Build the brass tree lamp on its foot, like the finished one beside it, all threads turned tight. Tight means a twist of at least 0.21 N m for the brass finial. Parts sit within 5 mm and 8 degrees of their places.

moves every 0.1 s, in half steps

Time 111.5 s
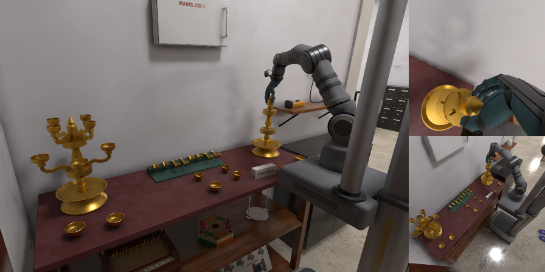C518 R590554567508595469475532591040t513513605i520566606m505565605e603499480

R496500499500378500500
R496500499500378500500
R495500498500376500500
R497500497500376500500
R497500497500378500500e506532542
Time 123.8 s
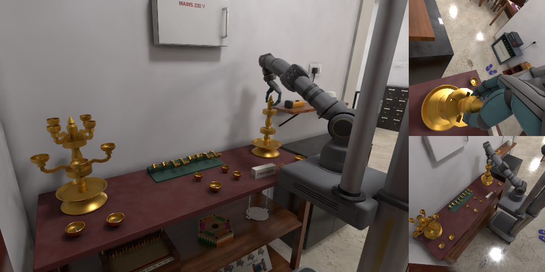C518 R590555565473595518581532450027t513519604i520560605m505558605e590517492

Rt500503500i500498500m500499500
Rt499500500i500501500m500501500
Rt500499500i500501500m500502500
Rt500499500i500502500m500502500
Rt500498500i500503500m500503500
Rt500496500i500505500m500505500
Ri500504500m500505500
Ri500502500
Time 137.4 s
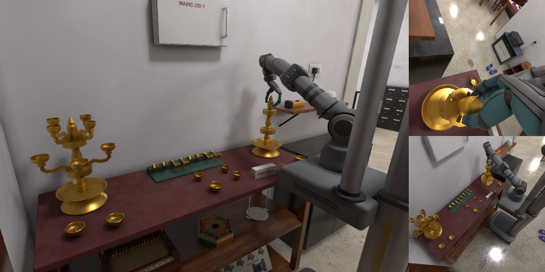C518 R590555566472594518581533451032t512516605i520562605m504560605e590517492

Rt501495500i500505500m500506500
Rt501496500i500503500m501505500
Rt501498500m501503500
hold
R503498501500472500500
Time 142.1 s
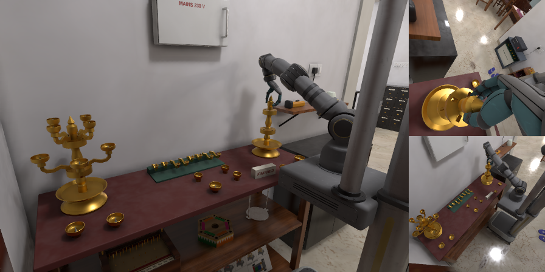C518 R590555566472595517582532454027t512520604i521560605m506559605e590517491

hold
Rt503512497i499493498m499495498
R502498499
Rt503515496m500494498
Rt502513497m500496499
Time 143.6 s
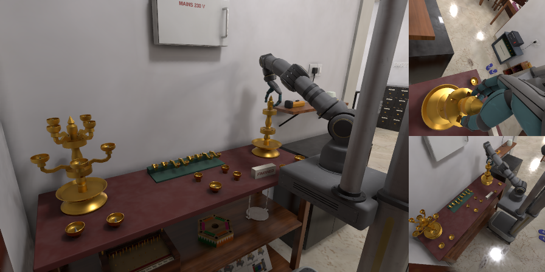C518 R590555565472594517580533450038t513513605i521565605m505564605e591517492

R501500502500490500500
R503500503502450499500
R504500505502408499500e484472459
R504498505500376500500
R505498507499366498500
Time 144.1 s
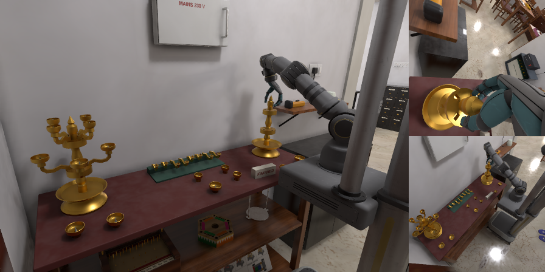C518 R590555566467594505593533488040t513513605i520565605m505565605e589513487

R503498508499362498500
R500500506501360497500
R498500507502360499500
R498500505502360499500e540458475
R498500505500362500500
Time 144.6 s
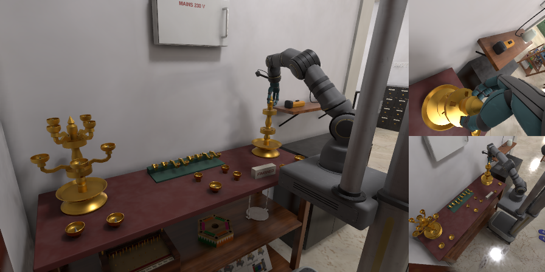C518 R591555566479595475559533573040t513513605i520565605m505565605e594503479

R496500506500362500500
R495498504502362499500
R495498504502362499500
R494498502502360499500
R494498500500360500500
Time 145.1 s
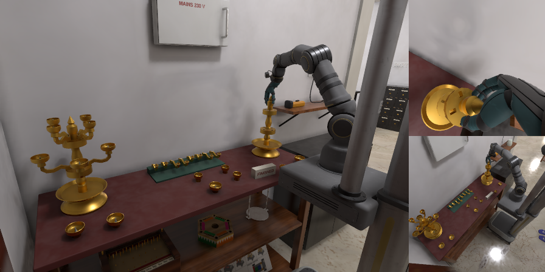C518 R590555567511595469469532590040t513513605i520565605m505565605e604499481

R493498498500360500500
R495498498500372500500t500504500i500497500m500497501
R497500499501410502500t500506500i500491500m500492501
Ri500493500m500493500
Rt500505500m500494500
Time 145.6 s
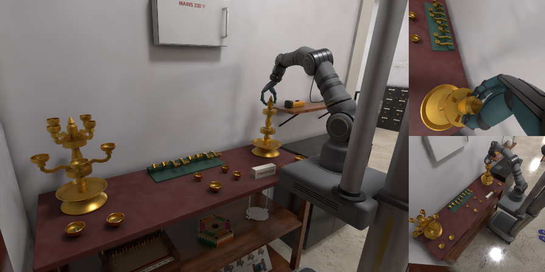C518 R590555567529595486415532541030t513517605i520560605m505560606e609502487

Rt500503499i500499499m500499499
Rt500509498i499496499m500497499
Rt501516496i499493498m500494497
Rt501517496i499491499m500493498
R501498502500508500500i499491498m500492497
R503498501500544500500t500513497i499492499m500494498e486492484
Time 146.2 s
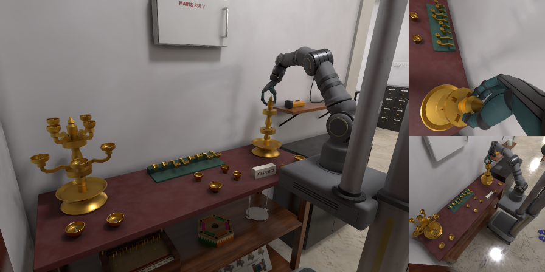C518 R590555567528595486415532543027t513519604i520559605m505558605e609502488

R503500503499582498500
R505500502499608498500
R507500502500618500500t502513497i499493498
R507500502500620500500
R507500502500614500500
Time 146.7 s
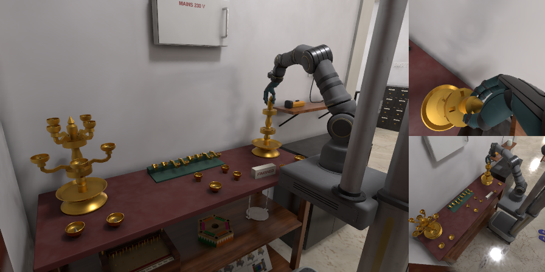C518 R590555567510595469470532590027t512519604i520559605m505558605e605499481

R506498500500580500500t503514497
Rt503513497i499493499
R503498501
Rm500494499
Rt502515496i499492498m500494498
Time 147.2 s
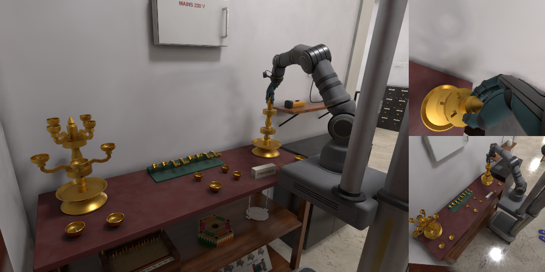C518 R591555567501595468494532595027t513519604i520560605m505558605e602499479

Rt502517496i498491498m500492498
R502500499500522500500t504529490i498485496m499487495
R504500499500556500500t505538483i497480493m499482492
R504500499498586501500t506538482i497480493
R506500498498600501500t506539481i497478492m499480491e457522498
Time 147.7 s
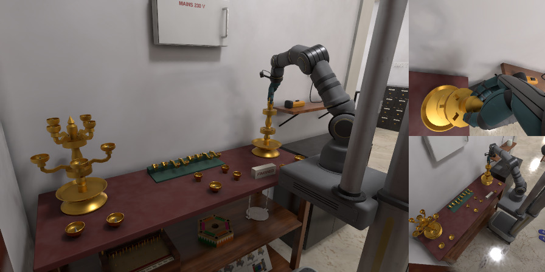C518 R591555566491595470525532592026t512520604i520559605m505558605e600499478

R504498499498584501500
R504498499497552499500
R503498501
hold
Rt507537483i495479493m502483493
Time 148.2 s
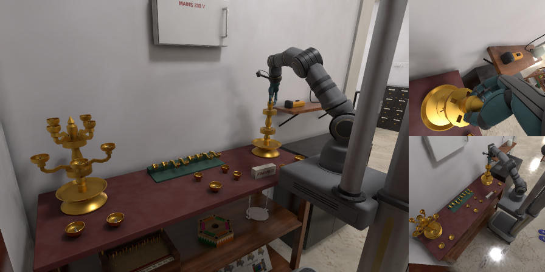C518 R591555566483595473551532580024t511521604i522558605m502556605e595502478

Rt507535484i495480493
R501498502498508501500t506534485m503485493
R503500501499538503500t506533486i497480494m502485494
R502500499499570503500t505532487i497481494m502486494
R501500497499594503500i497481494
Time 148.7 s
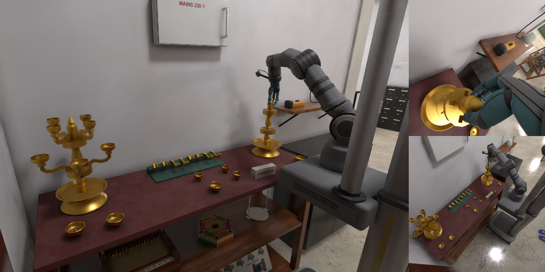C518 R591555566476595479569532565025t512520604i521559605m503556605e593504479

R501500497498596501500t504531488m502487494
R502500499498568501500t505530488i497482494
Rt505529489
R501500502501512502500i497483495
hold
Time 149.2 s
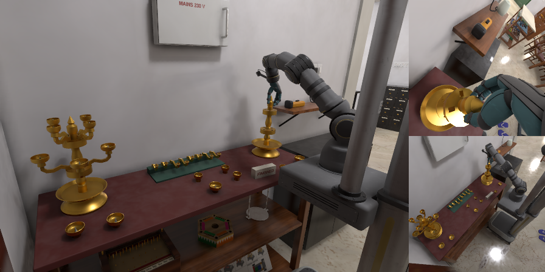C518 R591555566471595489588531535025t510520604i521558605m505557605e590508481

Rt508530488i497483495
R499500504499500503500
R499500503499522503500
R500498500499556503500t509531487i497482494m499485494
R499500498499584503500
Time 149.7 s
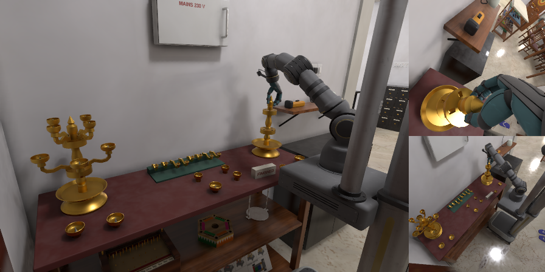C518 R591555565469595495593532519025t510520604i521558605m505557605e589509482

R499500498499600503500
R499500498499584503500
R500500500499552503500t511532487
hold
hold
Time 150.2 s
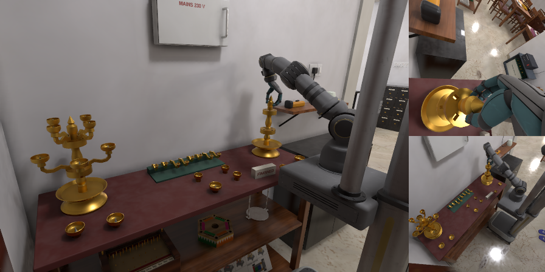C518 R590555565470595509592532477024t508521604i521558605m505557605e589514488

Rt513531487i496482494
hold
Rt510522493i497487496m500489496
Rt503507499i500496499m500497499
Rt500499500i501500500m500501500
Rt500499500i501501500m500502500
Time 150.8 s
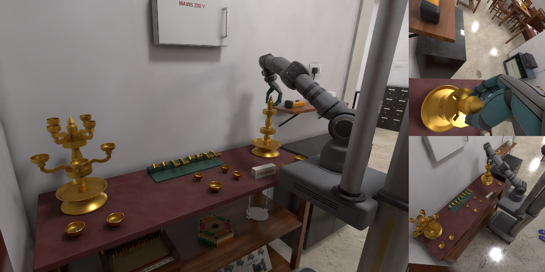C518 R590555565469595509592532477027t508519604i521559605m504558605e589514488

Rt500499500i500502500m500502500
Rt501498500i500503500m500503500
Rt502494500i499507500m500506500
Rt504492500i499507500m501507500
Rt504495500i499504500m501505500
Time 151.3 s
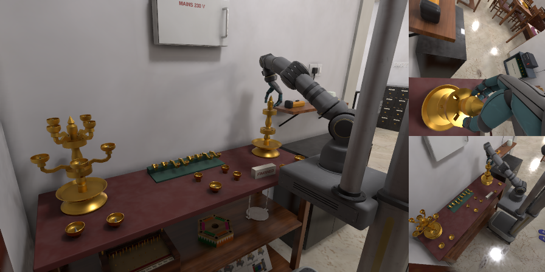C518 R590555566469595509592533477041t510512604i521566605m505565606e589514488

Rt503499500i499500500m501502500
R501498502500492500500t502501500
R501498504500460500500
R501498504500426500500
R502500506500402500500e500468462
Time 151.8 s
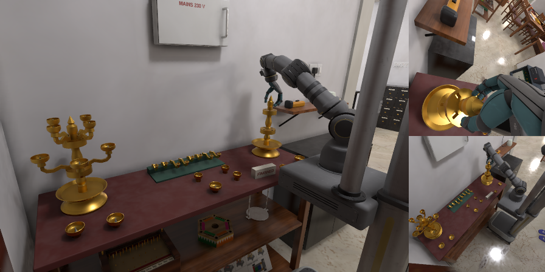C518 R590555566467594500594533501041t512513604i520566605m506566606e589512486

R502500506500392500500
R502500506500390500500
R500498506500388500500
R499498504502388499500
R499498504502396499500t500503500i500497500m500496499
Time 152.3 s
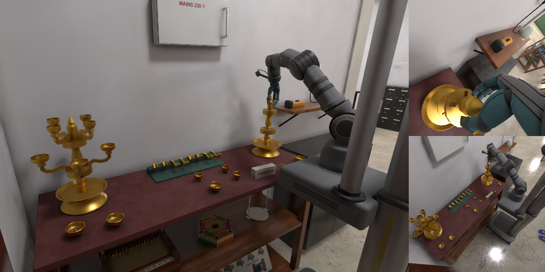C518 R591555566477595477564533569041t512513604i520566605m506566606e593504479

R499500503502428499500t500509500i500491500m500490499
Rt500502500i500498500m500498500
Rt501512498i499495499m500495499
Rt503525492i498489497m499490496
Rt505538484i498481495m499482493
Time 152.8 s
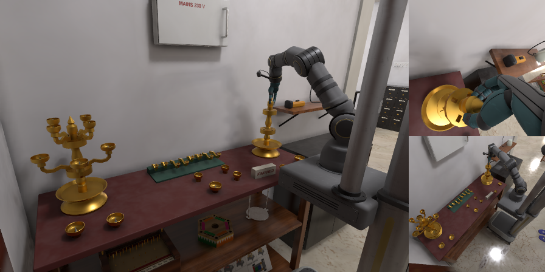C518 R590555566484595473546532583028t513520604i519560605m505559604e596501478

R503498501500508500500i498481494
R504498501498534501500t504537483i498480494m499482493
R504498499498556501500t505538482m499481492
R504498499498552501500
hold
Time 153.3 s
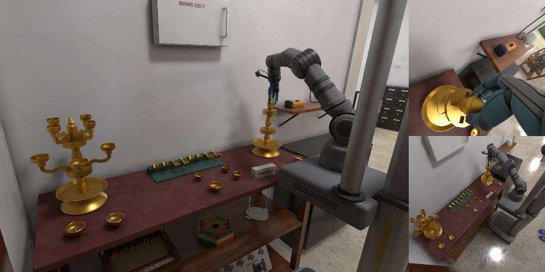C518 R590555566477595478566532568025t508521603i521559605m504559605e594503478

hold
hold
hold
R506498498498536501500t512537483
R505498496498570501500e474530517
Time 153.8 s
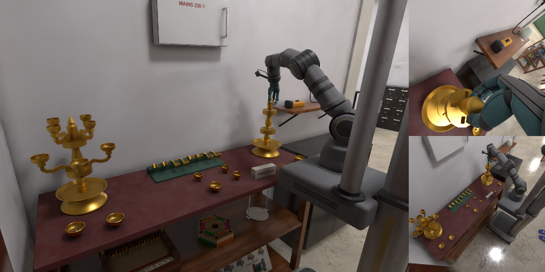C518 R590555566475595481573532560025t507521603i521558605m504559605e593504479

R506498494498598501500
R504498494498600501500t514537482
R504498494498574501500
Ri496481493
R503498497496516501500
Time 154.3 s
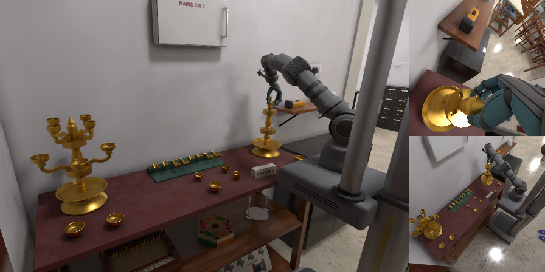C518 R590555566468595496593532516024t505522603i522558605m504559605e589510483

Rt518536482
hold
hold
R503498497499542503500
R502498495499576503500t518536482
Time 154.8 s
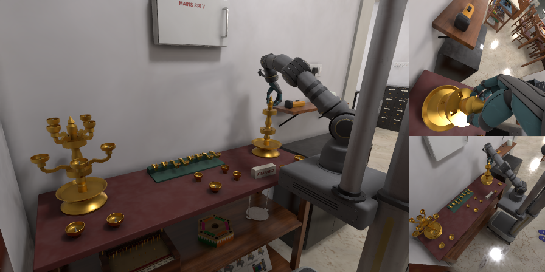C518 R590555566468595500595532505023t506522603i522558605m504558605e588511484

R501498496499572503500
R500500500498544501500
Rt519534484i495479493m501485493
Rt519532485i496479493m501489495
R503500509t519531485i497480493
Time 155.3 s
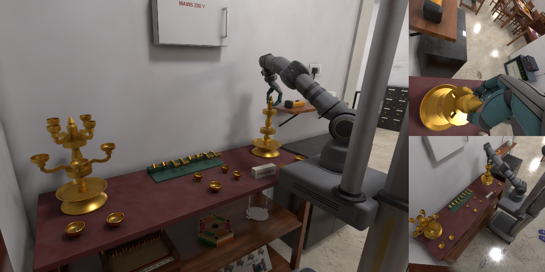C518 R590555564469595507593532480020t508524603i519559605m504554604e588514487

Rt519530486i498481494m501490496
Rt510516495i498490497m500495498
Rt499500500i499500500m499500500
Rt499499500i499501500m499501500
Rt500499500i500501500m500502500
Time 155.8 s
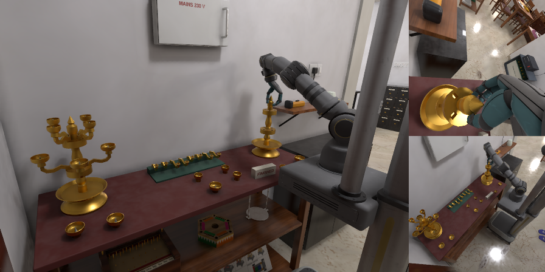C518 R590555565469595507592532479024t505521603i519561605m503555604e588514487

Rt502499500i500502500m501503500
R500500506501498502500t503499500i500503500m501503500
Rt506491500i500508500m501509500
R501500504t508491501m501510501
Rt508491501i501504500m502510501
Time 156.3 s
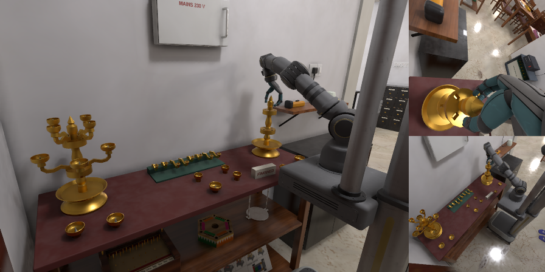C518 R590555566468594508592533480041t511513604i519568605m505565604e589514488

Rt503498501i501499500m501503501
R501498502500480500500i501497500m500499500
R501498504500446500500t499503500m500498500
R501498504500414500500
R502500506500396500500t500501500
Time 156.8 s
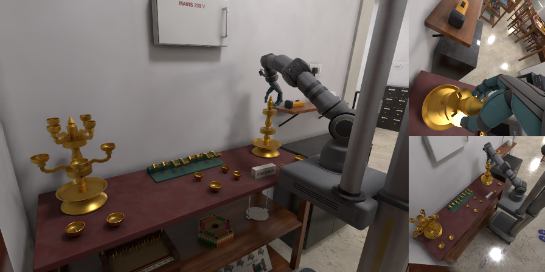C518 R590555566467594497594533510040t513513604i520566605m505566605e589511485

R502500506500390500500
R500500506500388500500e519464468
R499500504502388499500
R498500505502388499500
R499498504502408499500t500505500i500495500m500495500
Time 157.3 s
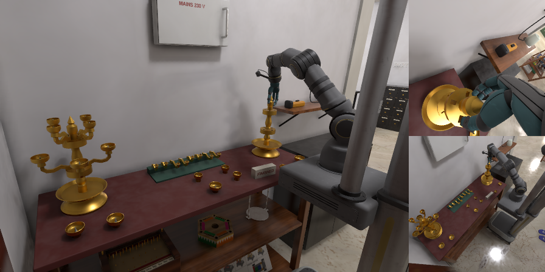C518 R590555566480595474557533576040t513513605i520566605m505566605e594503479

R499498504499444498500t500511500i500489500m500489500
R501498502t500506500i500494500m500494500
R500500500500494500500t501510498i499496499m500496499
Rt502524492i498490497m499493496
Rt504537483i498483494m499485493
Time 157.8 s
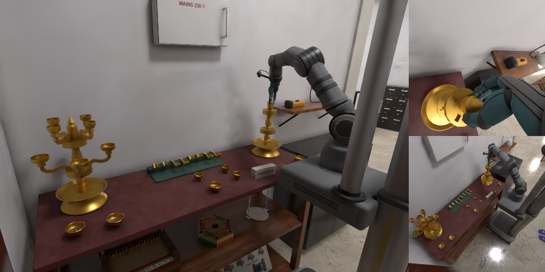C518 R591555566485595472543532584027t513520604i520560605m505559604e596501478

R503500501500526500500t504537483i498481494m499484493
R504500499500570500500t504537483i498479494m500482493
R506498498498586501500
R506500498498564501500t508537482m499481492
R504500499498532501500i496482494m498480492
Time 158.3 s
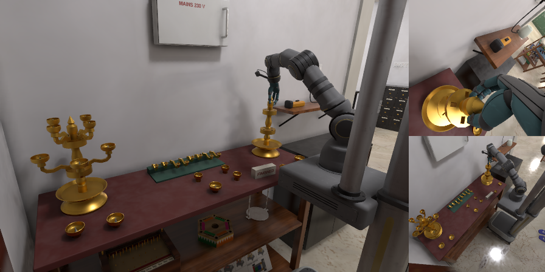C518 R590555566475595480572532562024t505522603i522557605m506560605e593504479

Rt514536483
hold
R504498499t516535484m499481492
R504498499498506501500
R504498499498536501500t517534485i496483494m499483493
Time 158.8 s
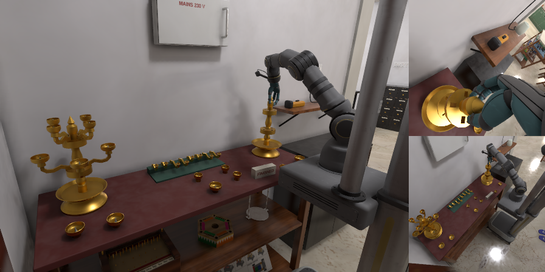C518 R590555566474595482575532558024t505522603i522558605m505559605e592505479

R505498496498570501500t517533485
R502500495498594501500m500484493
R501500496498600501500t518532486m501486494
R496500501498574501500t518530487m501490496
Rt519528488m500493497
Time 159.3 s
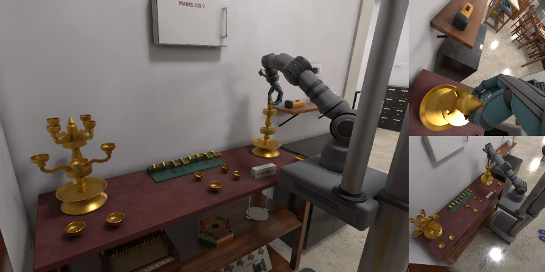C518 R591555564468595498594532508017t505525603i521558605m505553603e589510483

Rt520525490i496484495m500494498
Rt510521492i497488497m500495498
Rt510519493i497489497m500496498
Rt509517494i499489497m500498499
Ri499489497
